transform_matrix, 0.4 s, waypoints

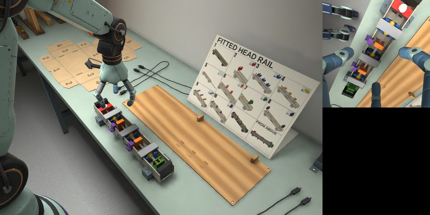R 393 67 171, -7 1 -100, 97 -22 -7, 84, tips 0 -50 146, 44 25 146, -43 25 146. Base. Camera -44 -484 752, 57 46 -67, 61 -79 -2
matrix: 0.225 0.972 -0.073 0.393 0.974 -0.224 0.015 0.067 -0.002 -0.074 -0.997 0.171; gripper: 0.084; thumb: 0.000 -0.050 0.146; index: 0.044 0.025 0.146; middle: -0.043 0.025 0.146
base: 0.000 0.000 0.000

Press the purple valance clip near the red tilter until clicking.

matrix: 0.226 0.974 -0.008 0.393 0.974 -0.226 -0.002 0.067 -0.004 -0.007 -1.000 0.217; gripper: 0.085; middle: -0.043 0.025 0.147
base: -0.001 0.000 0.000
